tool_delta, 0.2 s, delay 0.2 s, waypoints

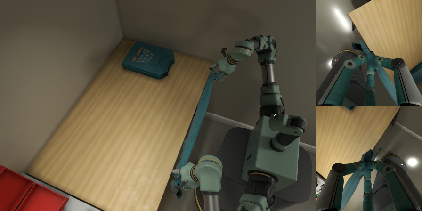R 292 949 796, -31 94 12, 87 34 -35, 7, tips 0 -19 144, 8 -2 146, -8 -1 146. L 72 948 247, -32 94 13, -87 -35 35, 5, tips 0 17 145, 8 -1 147, -6 1 146. Base. Camera 1297, -2 84 54, 100 3 0

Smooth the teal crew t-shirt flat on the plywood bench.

R500509555491500501521t500522488i465486468m536485467 L500491555509500500528t500475485i463518466m536516466 B500500500
